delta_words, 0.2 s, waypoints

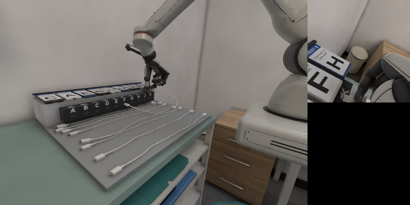R -5 157 819, -11 99 10, 66 0 75, 0, tips 22 55 155, 28 71 157, 10 64 90, -14 61 80, -31 59 73. Base. Camera 254, 1 27 96, 100 -5 0

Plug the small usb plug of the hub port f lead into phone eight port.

R left 1 tipaway 0t503505498i500495497m500499505r500498503l501498504 B500500500
